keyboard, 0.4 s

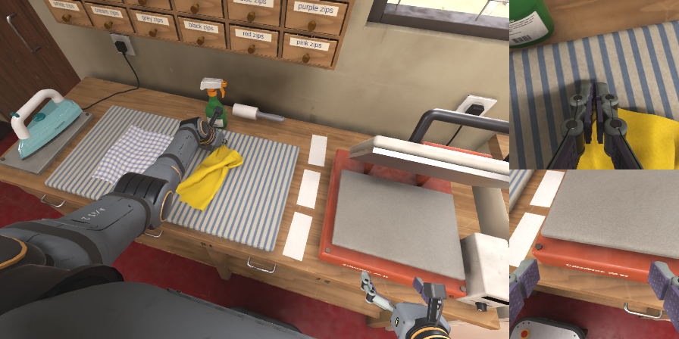R 305 620 122, 5 61 79, 99 4 -10, 106. L -118 736 625, 26 82 51, 89 0 -45, 1. Camera 1589, 0 83 56, 100 0 0

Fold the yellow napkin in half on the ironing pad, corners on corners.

L> z19
